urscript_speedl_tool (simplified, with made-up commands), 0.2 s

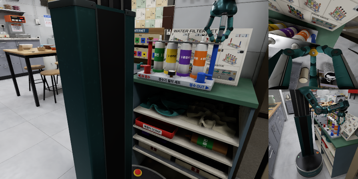R 365 10 680, 0 100 0, 66 0 -75, 20, tips 0 -19 151, 16 10 151, -15 9 151. Base. Camera 983, 1 35 94, 100 -2 0

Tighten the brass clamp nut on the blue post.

speedl(in_tool([0.002, -0.003, 0.001, 0.00, 0.00, 0.73]), a=5)
rq_move(246)
set_thumb([0.000, 0.023, -0.020])
set_index([-0.027, -0.012, -0.032])
set_middle([0.023, -0.013, -0.032])
set_base([0.000, 0.000, 0.00])
